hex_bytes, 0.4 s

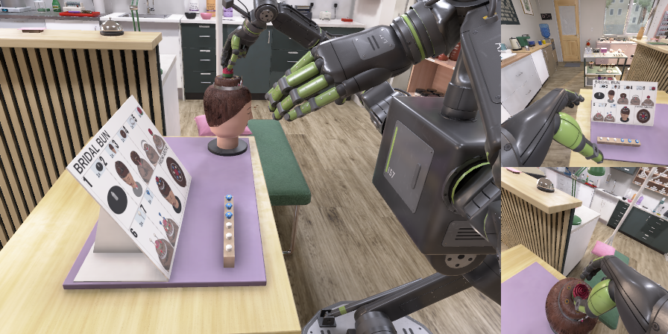R -65 237 1132, -33 94 -9, -31 -2 95, 40, tips 15 23 124, 23 74 125, 6 80 125, -10 40 64, -21 39 58. L 90 146 489, -33 80 51, 90 10 42, 96, tips 15 12 123, 21 -106 124, 4 -106 125, -13 -107 122, -28 -104 102. Base. Camera 1285, 2 47 88, 100 -3 0

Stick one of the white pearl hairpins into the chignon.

8098007EE8008008007C57FF7B58097F484A80D80078F7CA800800800800800800800800800800800800000800800800800800800800800800800800800800800800800800800
